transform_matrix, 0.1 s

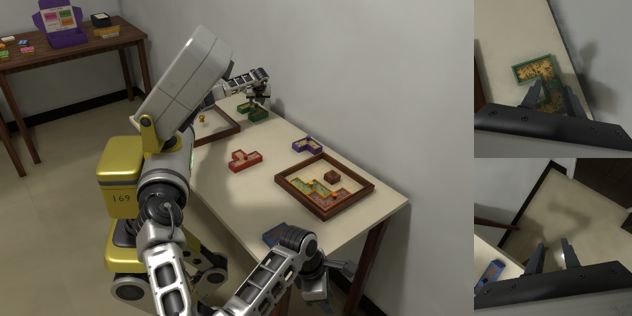R 430 -329 148, 40 -8 -91, -20 -98 0, 33. L 358 761 62, -1 49 -87, 100 2 0, 44. Base. Camera 208 -778 917, 3 79 -61, 100 -4 -1
right matrix: 0.893 -0.196 0.404 0.430 -0.180 -0.981 -0.080 -0.329 0.412 -0.001 -0.911 0.148; gripper: 0.033
left matrix: -0.013 1.000 -0.008 0.358 0.872 0.015 0.490 0.761 0.490 -0.001 -0.872 0.062; gripper: 0.044
base: 0.000 0.000 0.000

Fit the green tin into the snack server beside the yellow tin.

right matrix: 0.893 -0.197 0.404 0.430 -0.180 -0.980 -0.080 -0.329 0.412 -0.001 -0.911 0.148
left matrix: -0.013 1.000 -0.007 0.358 0.870 0.015 0.492 0.768 0.492 0.000 -0.870 0.050
